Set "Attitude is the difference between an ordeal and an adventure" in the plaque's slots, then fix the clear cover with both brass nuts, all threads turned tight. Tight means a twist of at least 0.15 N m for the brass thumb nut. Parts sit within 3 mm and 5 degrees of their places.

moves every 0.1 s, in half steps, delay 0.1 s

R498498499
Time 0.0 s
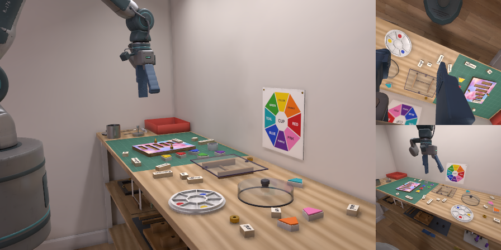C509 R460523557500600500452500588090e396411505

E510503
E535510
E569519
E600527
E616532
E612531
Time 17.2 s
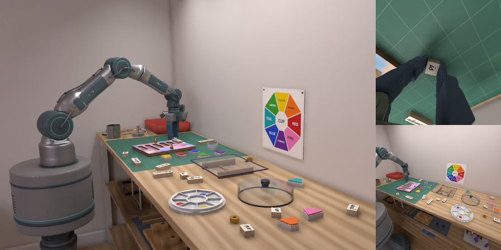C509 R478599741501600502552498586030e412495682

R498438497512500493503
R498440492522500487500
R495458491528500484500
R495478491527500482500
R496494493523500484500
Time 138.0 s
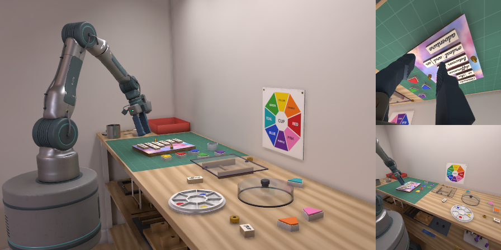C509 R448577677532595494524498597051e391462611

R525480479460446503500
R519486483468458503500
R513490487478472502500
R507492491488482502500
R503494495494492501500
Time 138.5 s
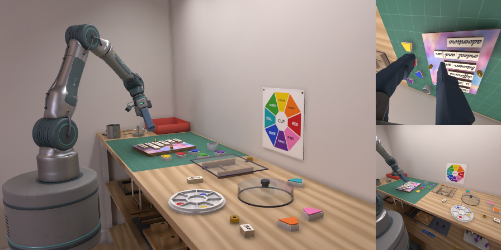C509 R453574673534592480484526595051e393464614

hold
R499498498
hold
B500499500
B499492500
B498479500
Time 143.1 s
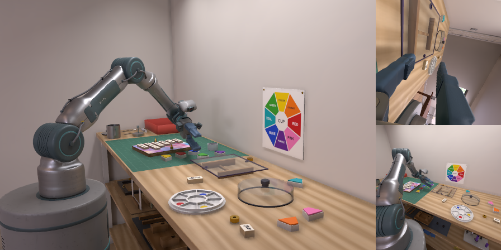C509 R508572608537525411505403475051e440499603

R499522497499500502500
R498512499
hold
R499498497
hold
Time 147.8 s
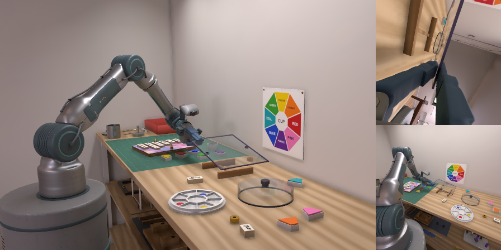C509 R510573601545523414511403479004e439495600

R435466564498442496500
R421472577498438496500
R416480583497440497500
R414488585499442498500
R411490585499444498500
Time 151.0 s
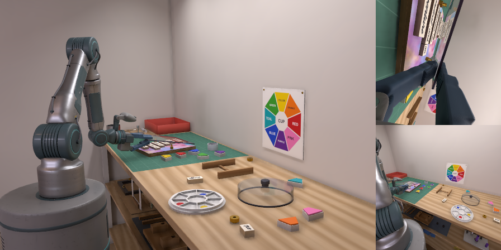C509 R453581658582518554516402509004e397478599

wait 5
R500496497500500500510
R500496497500500500507
hold
hold
R500498497
R498502496
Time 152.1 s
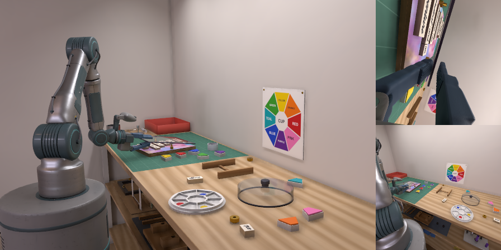C509 R453581658582518554516402509014e397478599

R498508496499500502500
R497510498
R497508498500500503500
hold
hold
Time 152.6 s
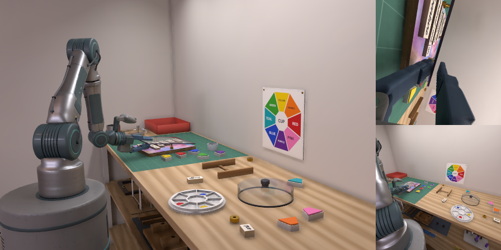C509 R453583658582519554517402510014e397479601

hold
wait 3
R500498497
R500502497499498502500
R498504496
R498504496499500502500
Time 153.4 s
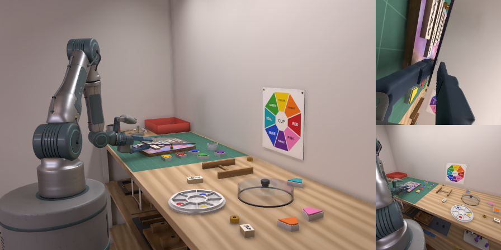C509 R453584658582521554518402510014e397479601

R497508497499500502500
R497510497499500502500
R498512499499500502500
R498512499497500503500
R500512497
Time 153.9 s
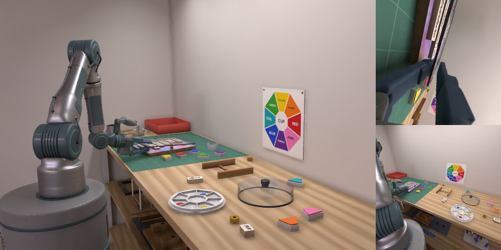C509 R453587658581522554519403512014e398480602

R498508496500500503500
R497506495
R492500494
R489500491
R488498490
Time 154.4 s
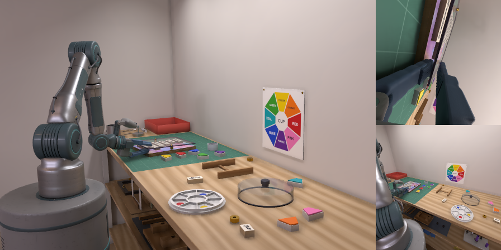C509 R452589658581524554521403512012e398481603

R486498489
R486498489
R483498489
R485496490500500500500
R482494488
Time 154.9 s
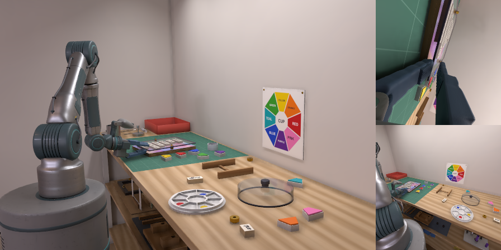C509 R448590655581524554521403512013e395481603

R479492485
R475488483
R475486483
R484488487
R494494495
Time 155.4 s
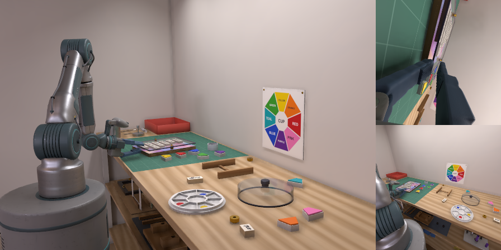C509 R444588652581524554521403512013e391479601

R500498497
hold
R500494497
R500484497
R500474497502502504519
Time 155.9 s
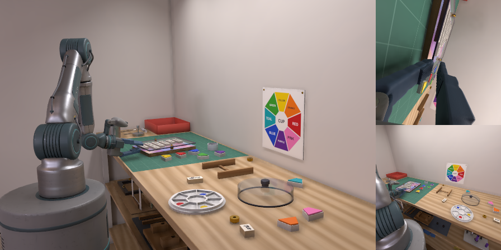C509 R443587652581524554521403512013e390479601

R504462495516506521500
R512454494532512541500
R529448492544520557500
R543450489550526564500
R558454485552532567500
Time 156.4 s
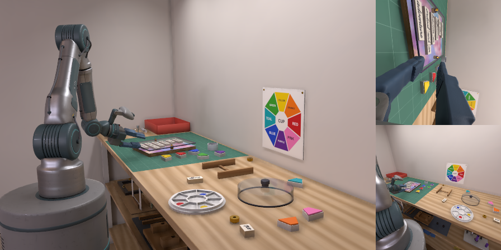C509 R447577651577536552549414486032e393467585

R565462481552536567500
R574466479550540565500
R579472478549542563500
R584476478548546563500
R586480477544550561500
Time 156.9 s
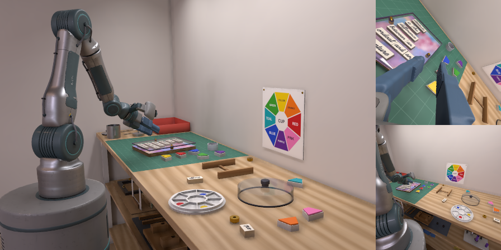C509 R463570647568554549572463440032e400458563

R584484477540550557500
R578488478536548551500
R564490481528540541500
R549492485521530530500
R535494490513524522500
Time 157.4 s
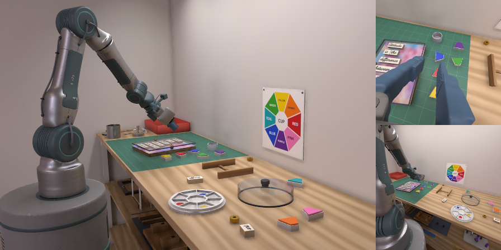C509 R484566642557570543541522411032e406457557

R530496490512520518500
R523498492509516515500
R522498490508516512500
R520498491506514512500
R520498493507514512500
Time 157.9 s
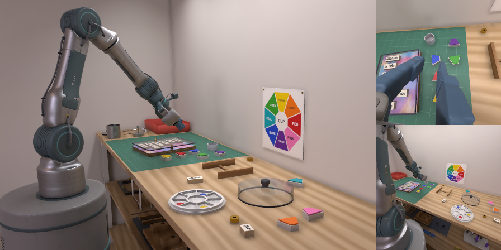C509 R492566641553574541522535409032e410458557

R519498492507514511500
R519496493507514511500
R519496493508514511500
R521498492509516513500
R523498493509516514500
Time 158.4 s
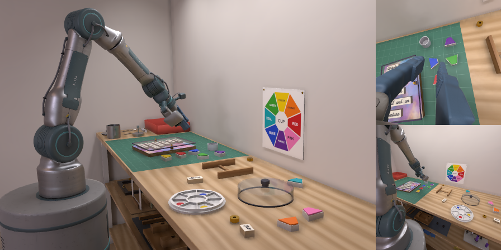C509 R497566639550577540507542410032e413459558

R527498491510520516500
R534498490512524517500
R542500487512530521500
R560500482517542530500
R576502479523556538500
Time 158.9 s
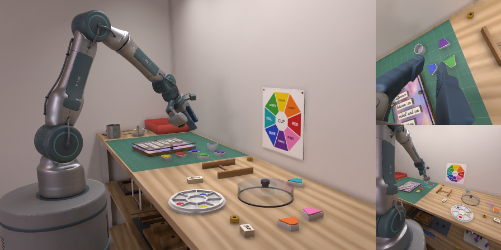C509 R506566637546581537480550416032e418461559

R588506477525568543500
R594510476526574545500
R595512476523576545500
R593514475522576543500
R590518475520578540500
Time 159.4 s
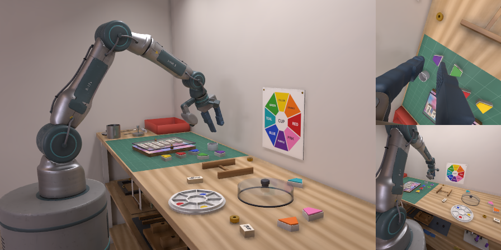C509 R530569632532590530419543459032e435469564

R587522477516580538500
R582526479513580537500
R577530480512578536500
R571536481511578534500
R564540482510580531500
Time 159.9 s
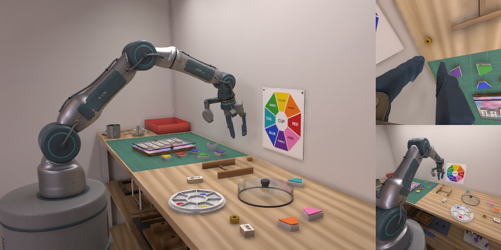C509 R550575627520595524403515522032e456485568

R554544485508578529500
R543548488507574526500
R530548493506562521500
R516542496504550516500
R505528497504534511500
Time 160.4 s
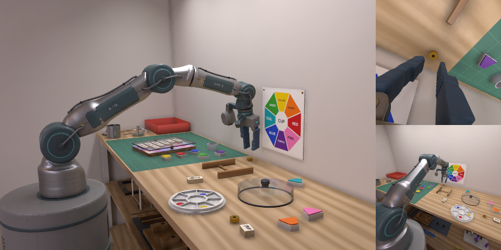C509 R563588624509597521440489579032e472506571

R501518498503522507500
R498508499501510503500
hold
hold
hold
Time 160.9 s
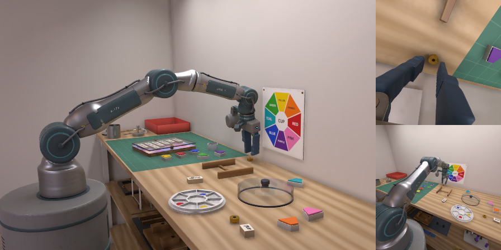C509 R564592623507598521453485587032e474511571

hold
hold
R497496501
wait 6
R495506502
R494516503
R494528503
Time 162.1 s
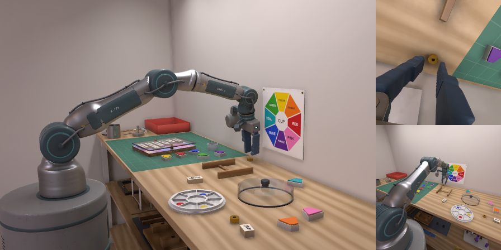C509 R564592624507598521452485587032e474511572

R496534500
R496530498
R499518497
hold
hold
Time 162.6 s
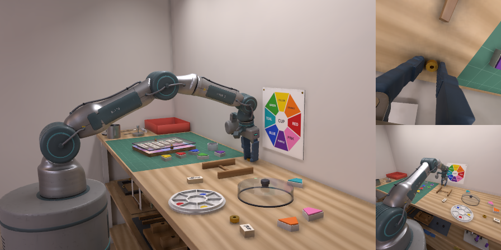C509 R563600624507598521452485587032e475513572

R498496499500500500483
R496498498
hold
hold
hold
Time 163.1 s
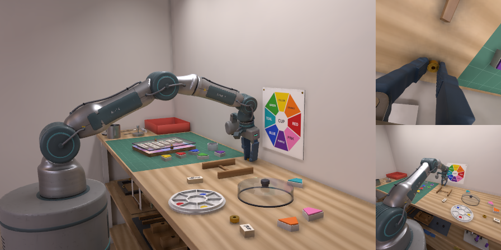C509 R563600624507598521452485587023e475513572

hold
R498484499
R497470501499496497500
R492450502499478490500
R480442507495454484500
R462440516489432479500
R442448526486418476500
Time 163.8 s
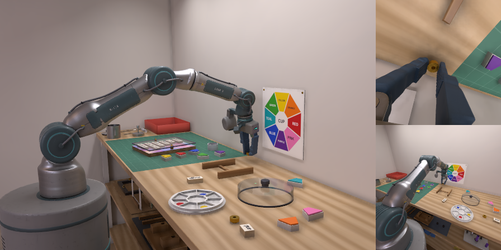C509 R563594624509597521443488581023e471507572

R426458533483412477500
R415464536482410481500
R406472541481410483500
R400476544479408485500
R396480544478408488500
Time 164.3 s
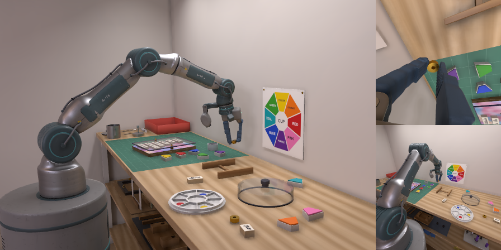C509 R544582633515598516402513513023e457490575

R396484545476410491500
R394488544477410495500
R393490544475408497500
R394494542477408500500
R396496542476410503500
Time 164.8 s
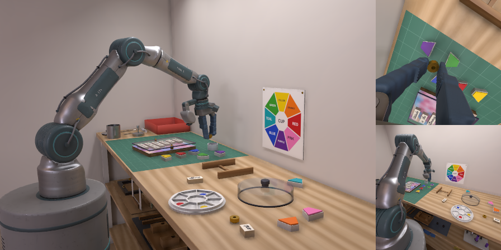C509 R517579645513599508426515434023e442481580

R397500542477410506500
R400502540477410511500
R404504536478410515500
R413508533479410518500
R425510529480414518500
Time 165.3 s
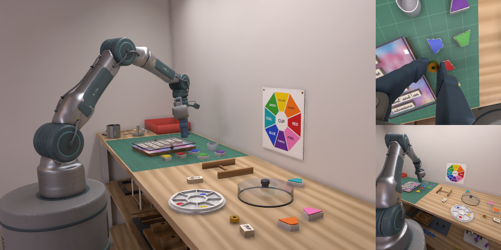C509 R491580655505600494497494400023e433481589

R436514523483420520500
R454514513485434521500
R471512506489448519500
R487508502493464512500
R494504498497478508500
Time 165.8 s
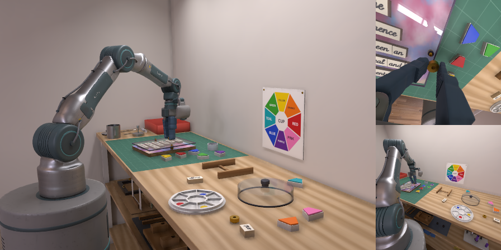C509 R477584661497598480560486421023e431488598

R498500496
R500498497
R500498497500500500500
hold
hold
hold
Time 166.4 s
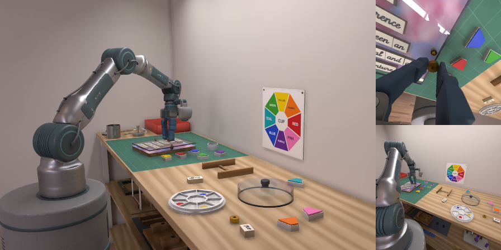C509 R476585661496597478568487428023e431489599

hold
hold
hold
hold
R500496497
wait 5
R501498499
R503500503
R506504505500498500500
R506504505
R506504505500498497500
R504502507
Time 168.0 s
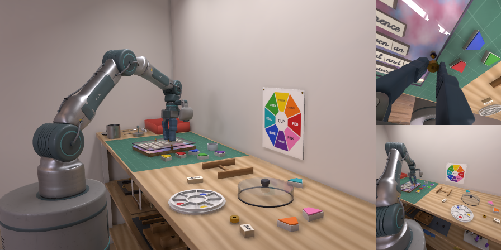C509 R477586662496597478568487428023e432491601

R503504506
R503506503
R501508501
R501506501
R500502500
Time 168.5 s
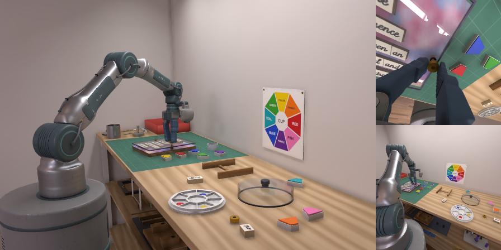C509 R478588664497597478569486429023e433493602

R500500497
R500502497
R499502499
R499502499
R497502497
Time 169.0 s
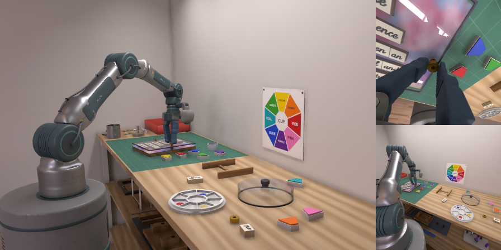C509 R479589664497597478569486429023e433494603

R498504496
R500496497
hold
hold
hold
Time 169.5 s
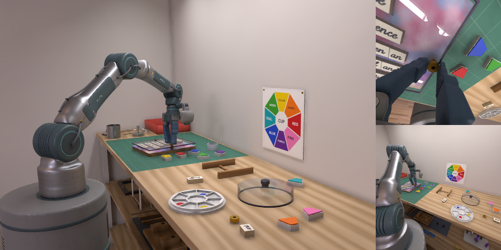C509 R478590664497597477569486429023e433494603

hold
hold
R494498497500532500500
R490498496501564501500
R491498495502580501500
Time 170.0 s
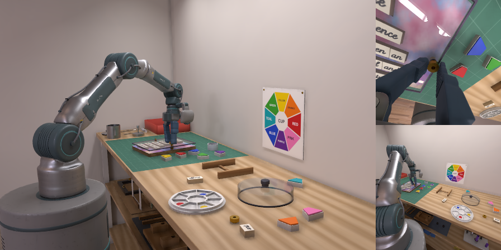C509 R479589664497597478568486428023e434494603

R490496497502580501500
R490496498500580500500
R490496499500580500500
R490498499502580500500
R490496500502580500500
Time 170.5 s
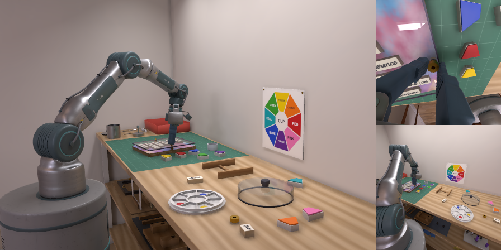C509 R476589664482598486498486401023e436493600

R491496504500580500500
R493496504500580500500
R494498505501580502500
R495496506501580502500
R496496507501580501500
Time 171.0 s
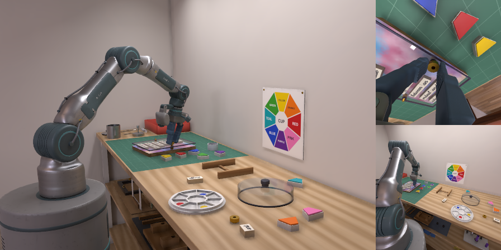C509 R474590665478598502433486427023e436488595

R497496507501580498500
R498496508501580498500
R499496508500580500500
R500496506502580500500
R501498506502580500500
